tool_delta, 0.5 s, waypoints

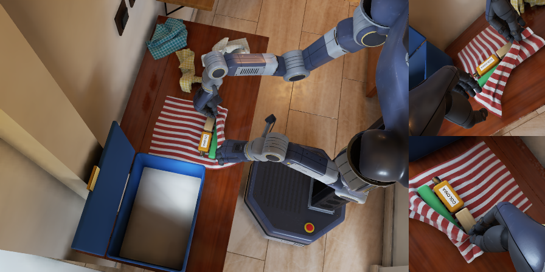R 57 1186 566, 49 87 -10, -87 46 -18, 0, tips 14 42 125, 22 52 126, 2 49 125, -12 47 121, -27 49 110. L 118 1161 396, 1 100 0, 96 -1 -27, 32, tips 15 -23 124, 21 -70 126, 4 -70 125, -13 -70 122, -28 -72 110. Base. Camera 1233, 2 93 37, 100 -2 0

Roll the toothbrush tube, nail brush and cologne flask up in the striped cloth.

R500501500500500500500t505533483i497479490m502491495r500500500l500500500 L499502501501500500499t500499500i499500499m500501500r500500500 B500500500
